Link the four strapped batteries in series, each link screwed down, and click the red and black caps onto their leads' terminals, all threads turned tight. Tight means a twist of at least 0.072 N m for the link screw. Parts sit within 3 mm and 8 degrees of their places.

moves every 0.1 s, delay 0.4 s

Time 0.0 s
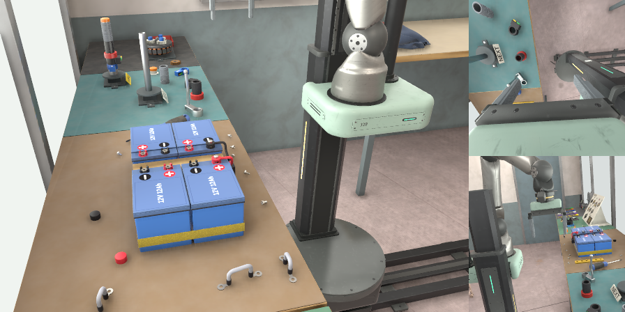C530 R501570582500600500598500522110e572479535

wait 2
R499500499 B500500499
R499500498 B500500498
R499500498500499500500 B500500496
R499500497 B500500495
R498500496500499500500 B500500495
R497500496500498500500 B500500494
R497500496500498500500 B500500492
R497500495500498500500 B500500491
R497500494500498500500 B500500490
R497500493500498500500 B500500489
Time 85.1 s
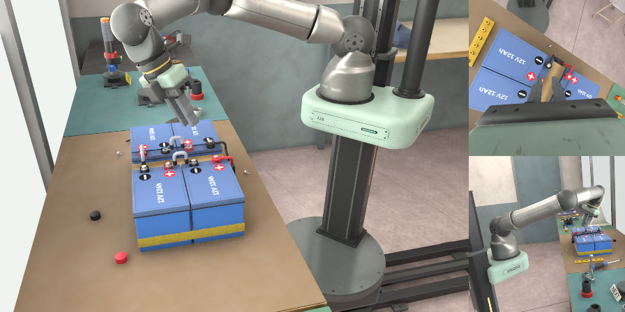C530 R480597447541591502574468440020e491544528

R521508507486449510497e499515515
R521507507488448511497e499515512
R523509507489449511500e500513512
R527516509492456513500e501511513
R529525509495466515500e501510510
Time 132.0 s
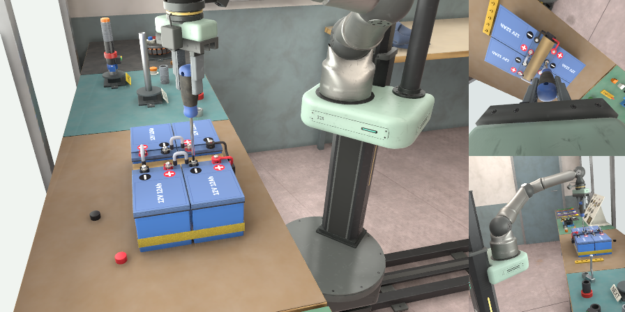C530 R481572429500600500576500435031e569532439

R500496500500496499500
R500495500500476499500
R500498500500454500500
R499499501500444501500
R499499500500442500500
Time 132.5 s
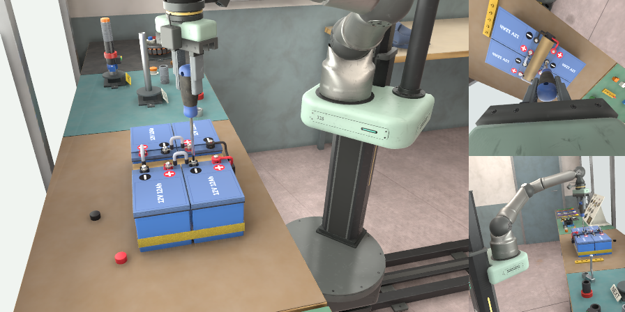C530 R481572429500600500576500435031e569532439

R499500500500443500500
R499500500500443500500
R500499500500442500500e500486510
R500499500500442500500
R499500499500443500500
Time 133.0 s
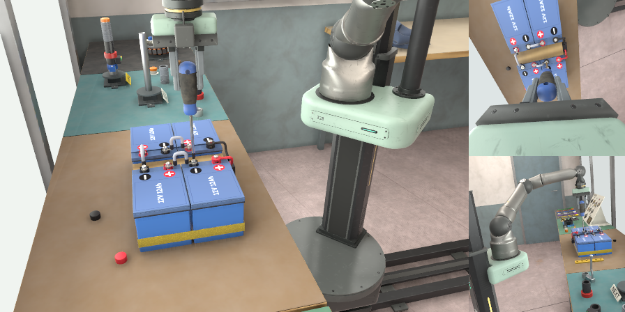C530 R481571429500600500598500520031e569525442

R499499499499443500500
R500500500499442500500
R500500500500442500500
R500500499500443500500e497487511
R500499499500443500500
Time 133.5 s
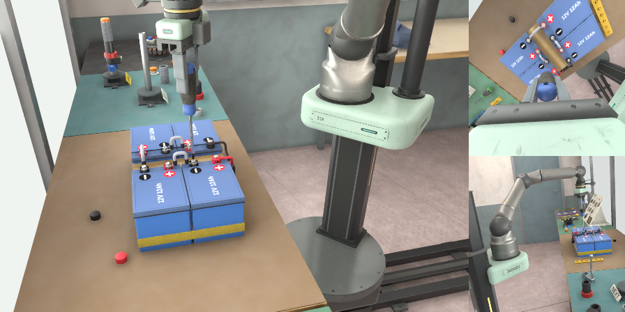C530 R480571429500600500537499593031e569516448

R501500500500442500500
R500500500500442500500
R501500499500443500500
R501499499499443500500
R501499500499443500500
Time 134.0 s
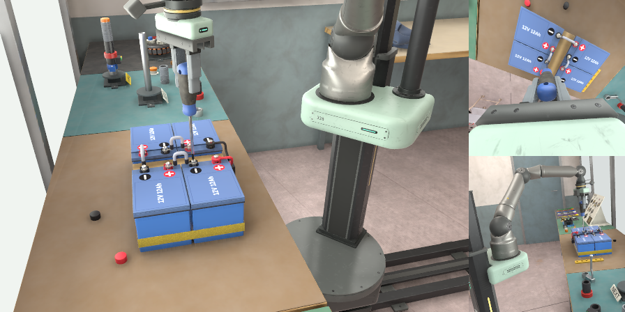C530 R480571428500600500426500567031e567508455

R500499501500442500500e493491512
R500500500501442500500e495495507
R501501500500447500500e498498504
R501504500500467500500
R500506500500493500500
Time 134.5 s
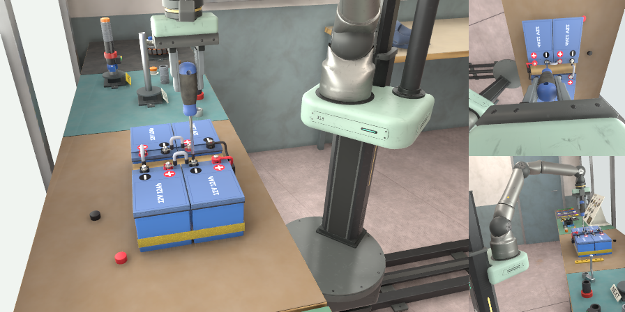C530 R481571428500600499403500474031e563500464

R500505500500523500500
R499503500499546500500
R499503499500556500500
R499503499500559500500
R500503499500559500500e509515482
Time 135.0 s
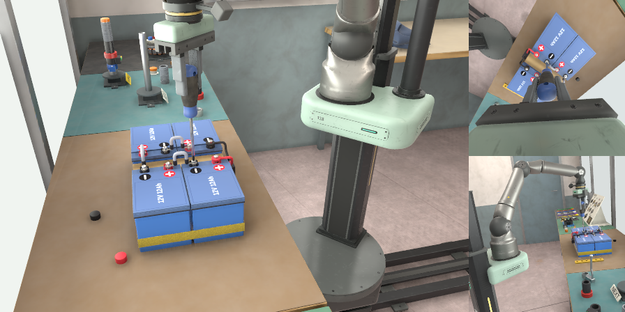C530 R481572428500600500440500420031e562499466

R500503499500559500500
R500503499501559501500
R500503500500559501500
R500503500500559500500
R499503500500558500500
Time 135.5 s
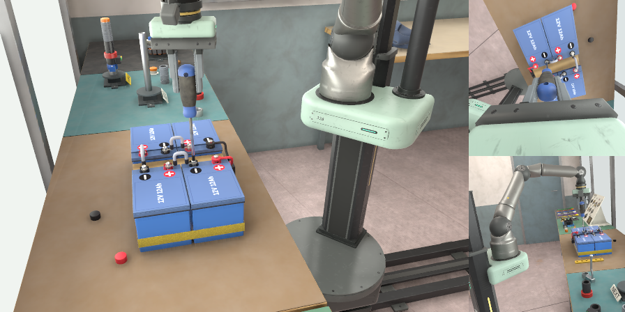C530 R480572429501600500401501513031e565504459

R500503500500559500500
R500503500500559500500
R500503500501559500500
R501503499501559500500
R501503500501559501500
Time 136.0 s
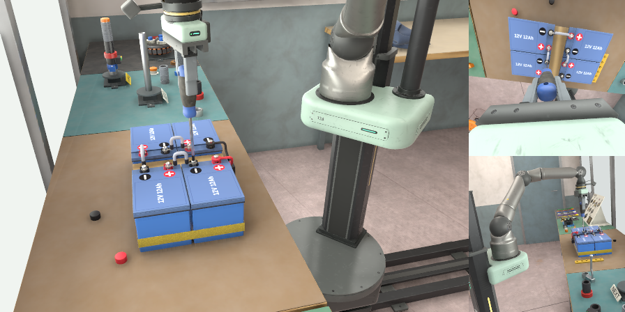C530 R480572429501600500467501594031e568512452

R501503500500558500500
R501503500500558500500
R501503499501559500500
R501503499501559500500
R501503500500559500500
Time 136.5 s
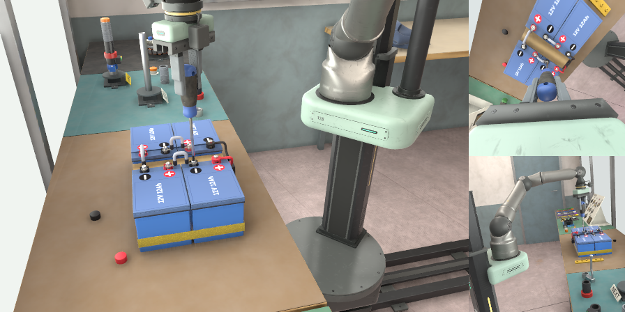C530 R481572429500600500570500572031e569520445

R501503500500559500500e500519490
R501503499500555500500
R501503499500534500500
R500503499500512500500
R500503499
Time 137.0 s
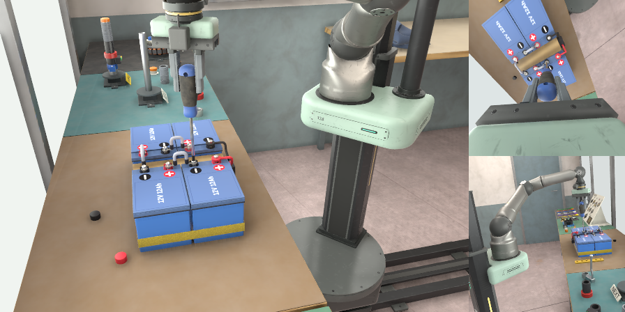C530 R481572429500600499595500470031e570528441

hold
hold
R500499500
R500496500500497499500e501489506
R500495500500476500500e501480510
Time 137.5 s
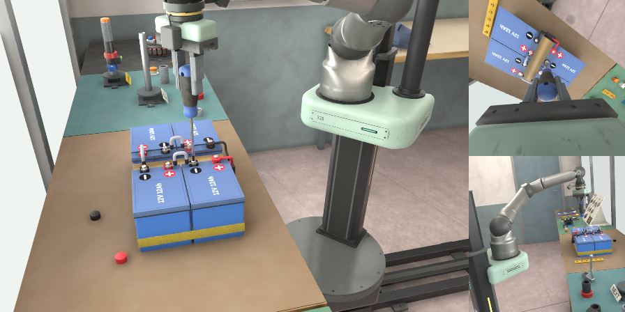C530 R481572429500600500576500435031e569532439

R500497500500454500500e502480510
R500499500500444500500
R499500500500443500500
R499500500500443500500
R499500500500442500500
R499499500499442500500
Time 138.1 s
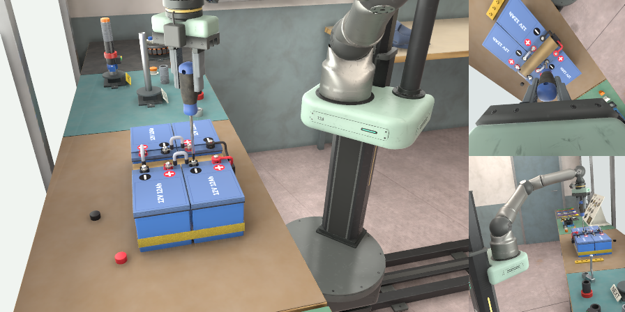C530 R481571429500600500590500456031e570526442

R499499500499443500500e499488509
R500499499500443500500
R500500499500442501500e499489509
R499499500500442501500
R500500499500443500500
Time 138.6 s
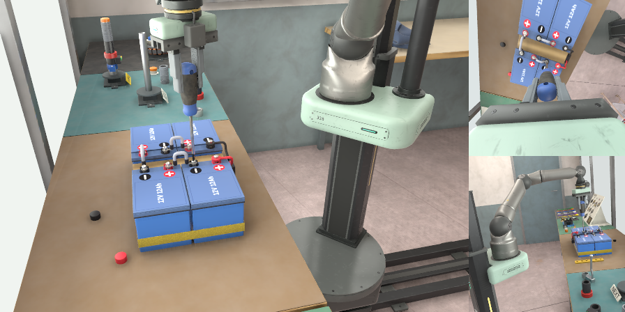C530 R481571429501600500580499560031e569516448

R500500499500443500500
R500500500500442500500
R501500500500442500500
R501499499500443500500
R501499500500443500500
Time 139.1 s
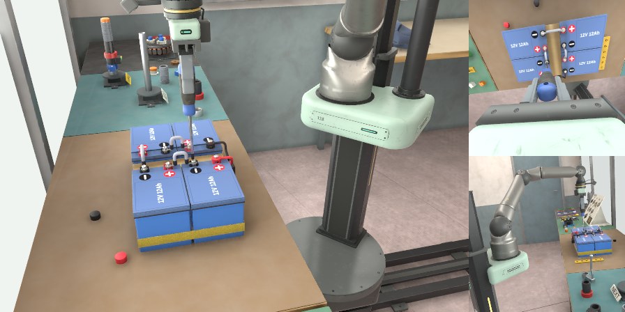C530 R480571428500600500472500596031e567510454

R500500500500443500500
R500500500500442499500e493491512
R501499500500442499500
R501500500500443500500e498496506
R501500501500447500500e501500501
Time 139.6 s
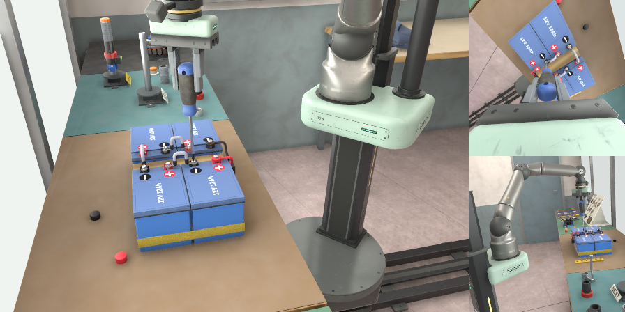C530 R481571428500600500404500529031e564502462

R501504499500467500500
R500506500500489500500
R500505500
hold
hold
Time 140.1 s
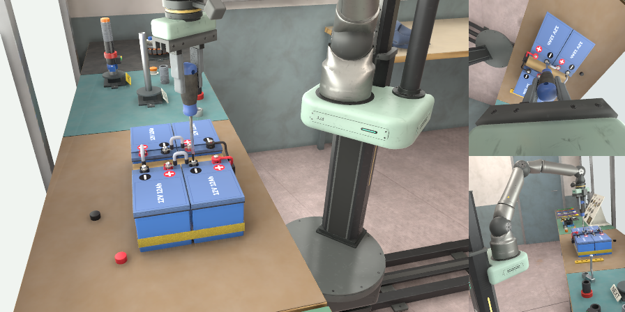C530 R481571428500600500438500422031e562498467

R500503500500525500500
R499503499500549500500
R499503499500557500500
R500503499500558500500e509513482
R500503500500559500500
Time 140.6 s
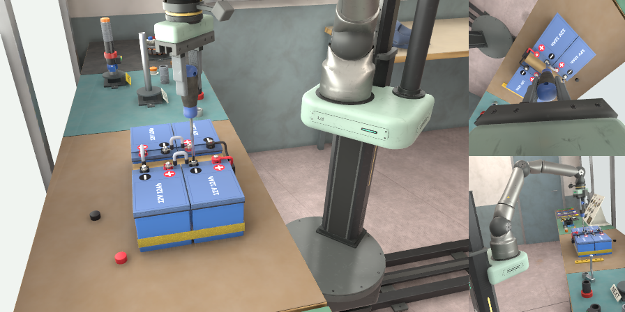C530 R481572428500600500446500416031e562498467

R500503499500559500500
R500503500500559500500
R500503499501559500500
R500503500501559500500
R500503500500558501500e507519483
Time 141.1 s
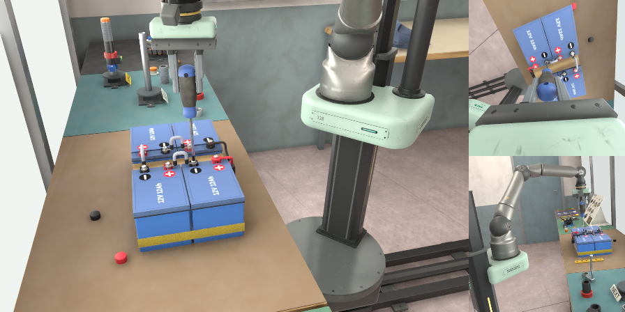C530 R481572428501600500400501502031e565504459

R500503500500558501500
R500503500501559500500
R500503500501559500500
R501503500501559500500
R501503500501559500500
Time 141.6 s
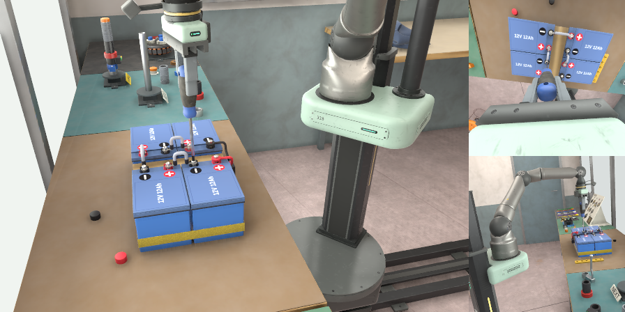C530 R480572429501600499457501590031e568512451

R501503500500559500500e503520487
R501503500500559500500
R501503499501558500500
R501503499501558500500
R501503499500559500500
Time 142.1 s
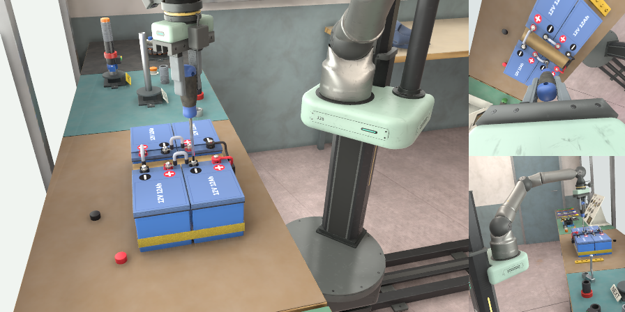C530 R480572429501600500570500572031e569521445

R501503500500559500500e500517492
R501503499500555500500
R501503499500534500500e500505498
R501503499500512500500
hold
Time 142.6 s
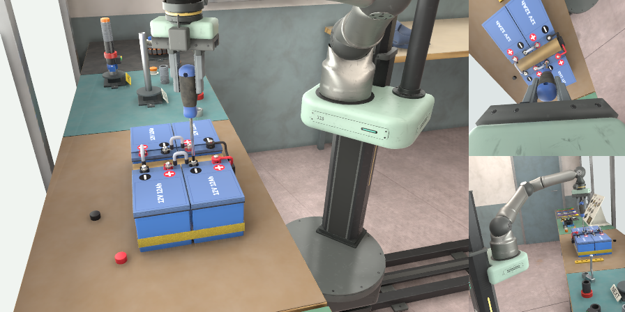C530 R481572429500600500595500470031e569529440

R500503499500501499500
hold
hold
R501499500
R501496500500497500500
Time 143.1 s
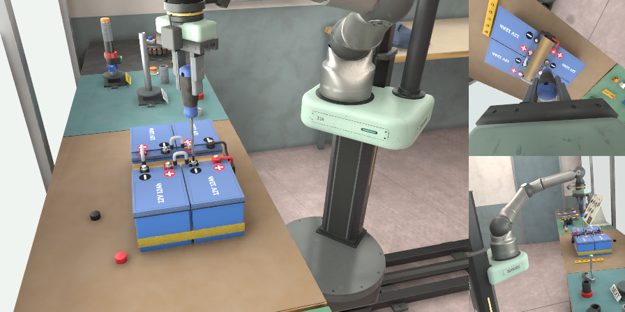C530 R481572429499600500576500435031e570532439

R500495500500476500500
R499497500500454500500
R499499501500444500500
R500500500500443500500
R500500500500443500500e500487507
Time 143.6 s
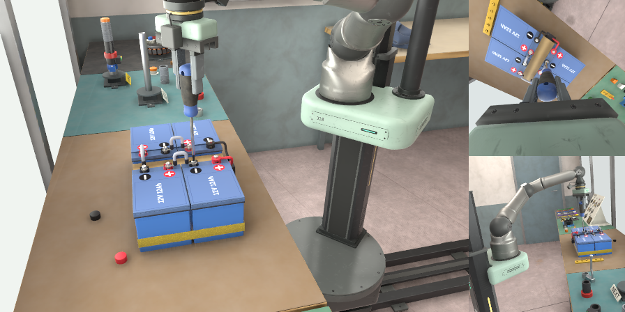C530 R481571429500600500580500440031e569532439

R499499500500442500500
R499500500500442500500
R499500500500442500500
R499500499500443501500
R499499499500443500500
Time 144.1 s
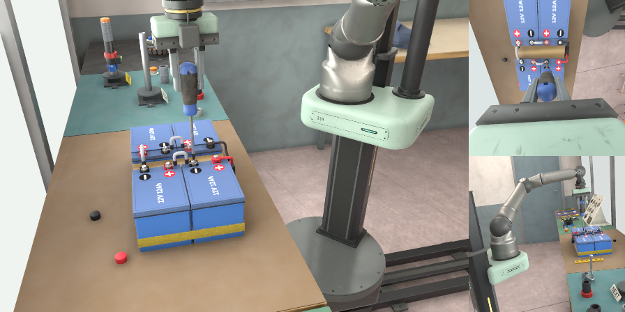C530 R481571429500600500595500530031e569523443

R500499500500443500500e497486511
R500500500499442500500
R501500499500442500500
R500499499500443500500
R500499499500443500500
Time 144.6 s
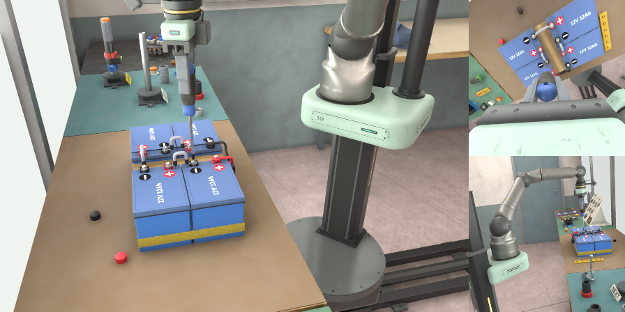C530 R480571429500600500516500599031e568514450

R500499500500442500500
R501500500500442500500e495488513
R501500500499443500500
R501500500500443500500
R500499500500443500500
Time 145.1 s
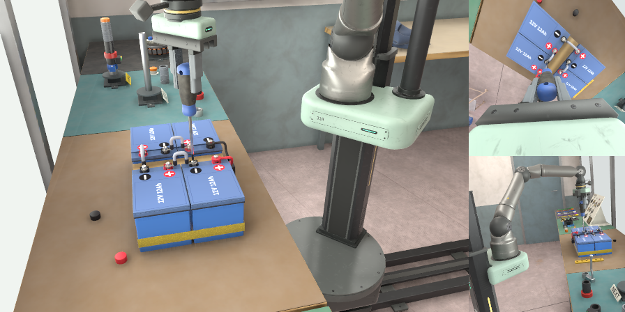C530 R480571428500600500413500549031e566506457

R501500499500442499500e493492511
R501500501500446500500e498497504
R501504500500467500500
R500507500
hold
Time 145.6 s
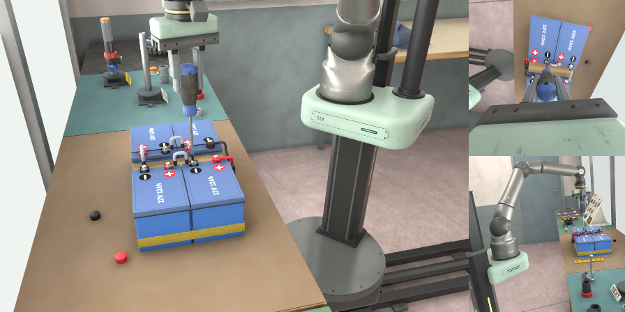C530 R481571428500600500411500454031e563499465

R500503500
R500503500500500500500
hold
R500503500500504500500
R500503499500525500500
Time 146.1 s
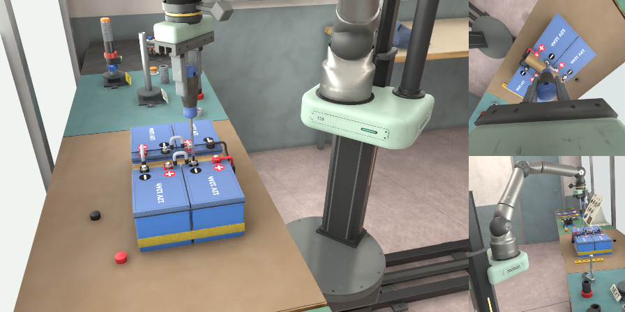C530 R481572428500600500446500416031e562499466

R500503499500547500500
R500503499500556500500
R500503499500556500500e509513483
R500503499500543500500
R500503499500528500500
R500503500500521500500
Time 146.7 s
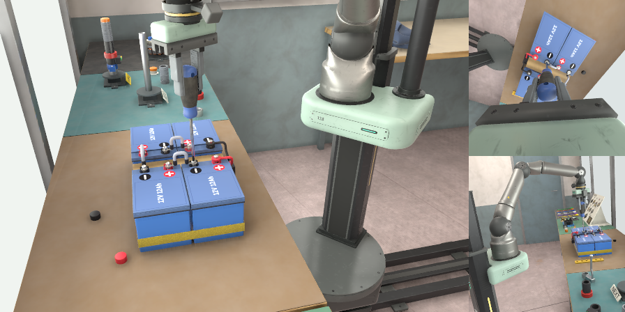C530 R481572428500600500420500440031e563501464

R500503499500520500500
R500503499500520500500
R500503500500523500500
R500503500500536500500
R500503500500551500500
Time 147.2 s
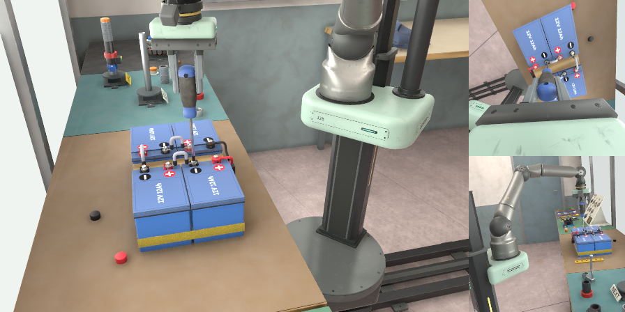C530 R481572428501600500400501507031e565505458

R500503500500557500500
R500503500501558500500e506519483
R500503500501559500500
R500503500501559500500
R501503500500559500500
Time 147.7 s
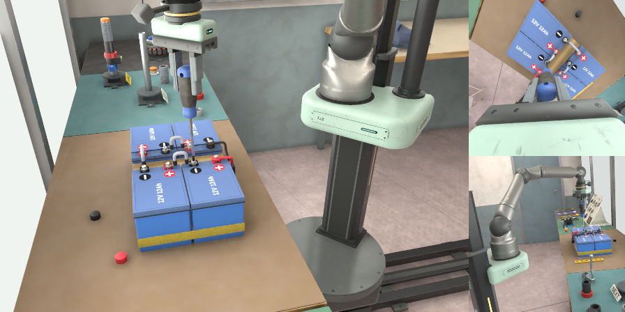C530 R480572429501600500423501563031e567509454

R501503500501556500500
R501503499501542500500
R501503500500528500500e502512492
R501503500500522500500
R500503499500520500500
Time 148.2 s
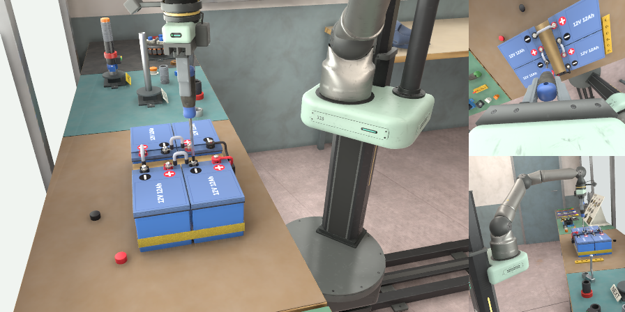C530 R480572429501600499521500598031e569518447

R500503500500520500500
R500503500500523500500
R501503499500536500500
R501503499500551500500
R501503499500557500500
